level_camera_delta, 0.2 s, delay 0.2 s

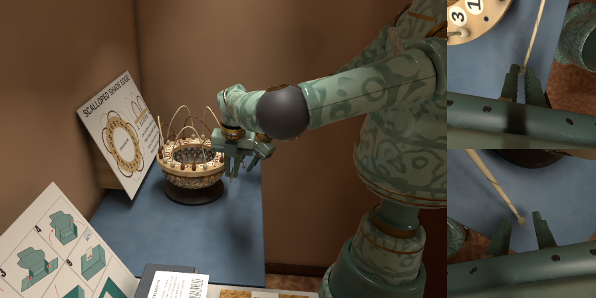R 91 594 1053, -39 91 13, -69 -38 62, 34. L 36 496 832, 1 100 8, 98 1 -18, 12. Base. Camera 651, 1 46 89, 100 -3 0

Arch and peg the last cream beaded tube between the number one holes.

R499503500500500500500 L500500500500500500489
